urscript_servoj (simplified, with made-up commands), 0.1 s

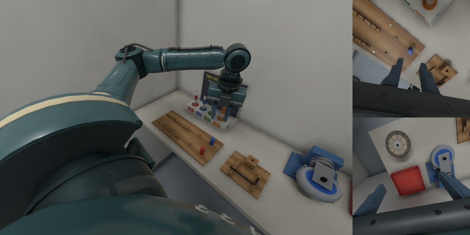R joints 116 37 -100 82 -71 98 -135, 508 -204 266, 0 0 -100, 0 100 0, 110. L joints 94 56 -86 108 94 -96 -98, 439 255 153, 0 0 -100, 51 -86 0, 34. Torso joints 346. Base. Head 51 41. Camera 81 65 475, 47 59 -66, 78 -62 0
right: servoj([2.0180, 0.6450, -1.7455, 1.4368, -1.2314, 1.7160, -2.3566])
right: rq_move(0)
left: servoj([1.6356, 0.9836, -1.5053, 1.8811, 1.6373, -1.6735, -1.7045])
left: rq_move(177)
set_torso([0.346])
set_base([0.000, 0.000, 0.0000])
set_head([0.8957, 0.7233])

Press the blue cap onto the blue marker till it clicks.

left: servoj([1.5373, 1.0014, -1.5382, 1.9327, 1.5593, -1.5804, -1.7443])
set_base([0.000, 0.000, 0.0001])
